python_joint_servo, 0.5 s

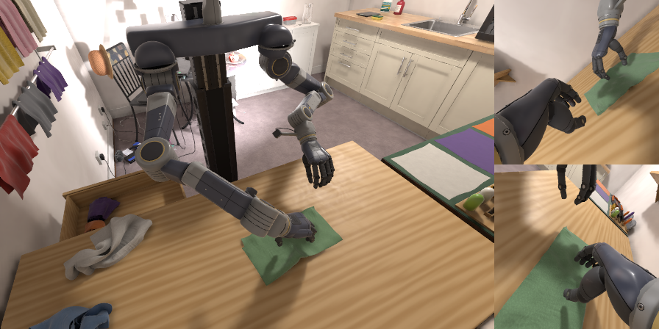R joints 10 73 -84 41 111 -66 -72, 583 13 818, -1 3 -100, -5 100 3, 64, tips 15 7 124, 21 86 125, 4 86 125, -13 87 122, -27 87 110. L joints 83 51 -115 126 -2 -51 56, 462 170 872, 42 -7 -91, -90 14 -42, 29, tips 15 -25 125, 21 -69 126, 4 -69 125, -13 -70 122, -28 -72 109. Torso joints 530. Base. Camera 872 -241 1449, -69 28 -67, 40 92 -3
right.servo_j([0.176, 1.277, -1.460, 0.723, 1.946, -1.146, -1.263])
right.gripper.move(0.064)
right.move_thumb(0.015, 0.007, 0.124)
right.move_index(0.021, 0.086, 0.125)
right.move_middle(0.004, 0.086, 0.125)
right.move_ring(-0.013, 0.087, 0.122)
right.move_little(-0.027, 0.087, 0.110)
left.servo_j([1.451, 0.892, -2.011, 2.195, -0.037, -0.895, 0.974])
left.gripper.move(0.029)
left.move_thumb(0.015, -0.025, 0.125)
left.move_index(0.021, -0.069, 0.126)
left.move_middle(0.004, -0.069, 0.125)
left.move_ring(-0.013, -0.070, 0.122)
left.move_little(-0.028, -0.072, 0.109)
torso.move(0.530)
base.move(0.000, 0.000, 0.000)

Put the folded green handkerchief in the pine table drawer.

right.servo_j([0.149, 1.233, -1.448, 0.666, 1.934, -1.127, -1.314])
right.gripper.move(0.061)
right.move_thumb(0.015, 0.011, 0.124)
right.move_index(0.021, 0.084, 0.125)
right.move_middle(0.004, 0.087, 0.125)
right.move_ring(-0.012, 0.086, 0.122)
right.move_little(-0.028, 0.087, 0.109)
left.servo_j([1.450, 0.892, -2.010, 2.194, -0.036, -0.894, 0.973])
left.move_middle(0.004, -0.068, 0.125)
left.move_little(-0.027, -0.071, 0.109)
